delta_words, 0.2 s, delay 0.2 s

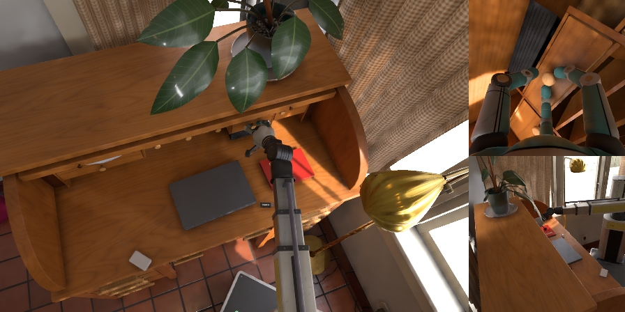R 155 1130 677, -28 58 77, -19 -82 54, 30, tips 0 -24 147, 21 10 146, -19 9 146. Camera 1254, 6 90 43, 100 -6 0

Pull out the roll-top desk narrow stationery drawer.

R away 1 tipaway 0 close 11t500508500i499501501m506499500
